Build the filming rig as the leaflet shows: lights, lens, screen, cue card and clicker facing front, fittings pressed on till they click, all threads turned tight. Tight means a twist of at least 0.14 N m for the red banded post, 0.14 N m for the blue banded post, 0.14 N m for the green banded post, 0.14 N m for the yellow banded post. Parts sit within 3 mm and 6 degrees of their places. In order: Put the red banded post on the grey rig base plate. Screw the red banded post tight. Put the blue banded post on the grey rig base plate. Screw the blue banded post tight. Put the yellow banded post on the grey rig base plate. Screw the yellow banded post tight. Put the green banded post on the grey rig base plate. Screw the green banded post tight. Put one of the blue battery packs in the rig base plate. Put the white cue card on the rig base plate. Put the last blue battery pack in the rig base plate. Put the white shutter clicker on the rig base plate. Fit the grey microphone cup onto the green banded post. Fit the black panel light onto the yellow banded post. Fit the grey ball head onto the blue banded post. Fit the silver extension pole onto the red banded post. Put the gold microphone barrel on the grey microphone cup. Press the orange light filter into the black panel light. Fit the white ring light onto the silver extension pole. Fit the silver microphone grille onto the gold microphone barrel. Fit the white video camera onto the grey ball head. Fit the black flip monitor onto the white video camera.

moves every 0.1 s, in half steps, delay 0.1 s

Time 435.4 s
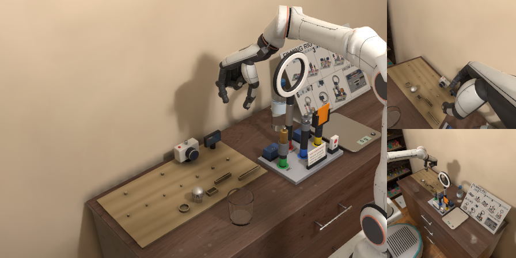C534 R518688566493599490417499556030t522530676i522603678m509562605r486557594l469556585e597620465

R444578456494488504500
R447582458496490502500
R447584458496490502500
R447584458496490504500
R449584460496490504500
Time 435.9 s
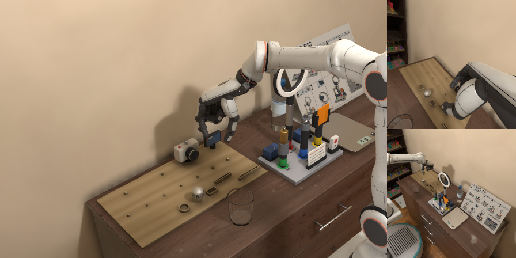C534 R502710554493599485411501546031t522530676i522603678m509562605r486557594l469556585e593621469

R451588460496490502500
R455588465496490502500
R464586471498492502500
R474580480
R485562489500498504500
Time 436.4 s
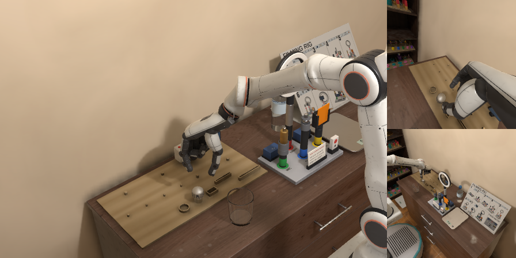C534 R489734544494598481407502537031t522530676i522603678m509562605r486557594l469556585e584624477

R496540496
R502520500
R504506500
R502500500500502500500
hold
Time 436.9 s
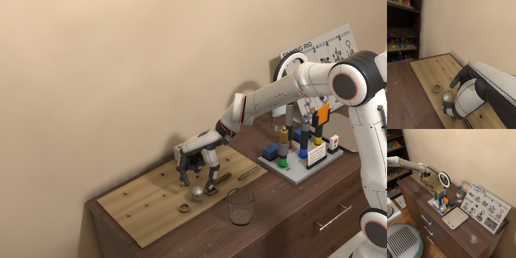C534 R487744542493598481407500536031t522530676i522603678m509562605r486557594l469556585e580626481

R502498500
hold
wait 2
R504498502
hold
hold
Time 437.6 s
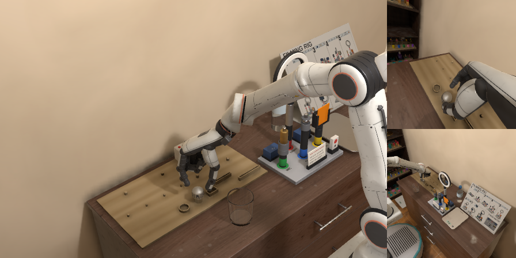C534 R487744543493598481407501537031t522530676i522603678m509562605r486557594l469556585e580626481

hold
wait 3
R500506498
R500514498
R502524498500500502500
R502530498
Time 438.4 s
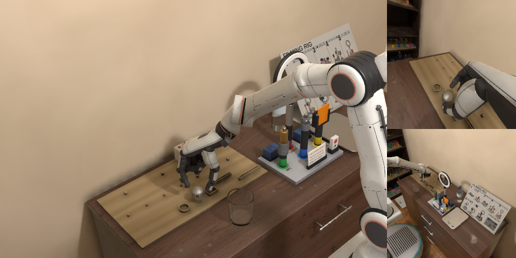C534 R487747543493598481407501537031t522530676i522603678m509562605r486557594l469556585e579627482

R502526500
R502518500
R502508500
hold
hold
